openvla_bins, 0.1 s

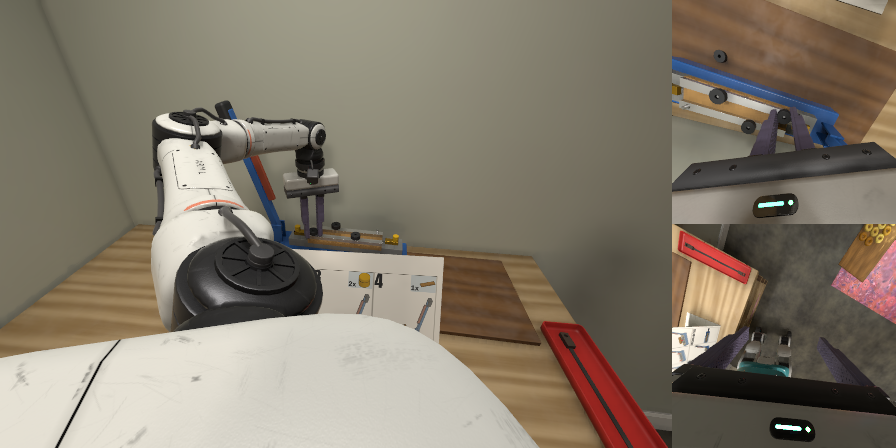R 372 138 -25, 0 85 53, 18 52 -83, 128. L -61 20 806, 0 85 53, -96 15 -24, 23. Base. Head 80 32. Camera 564, 0 -85 -53

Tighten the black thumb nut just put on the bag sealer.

128 128 128 128 128 128 255 128 128 128 128 164 150 25 128 128 128 128 128
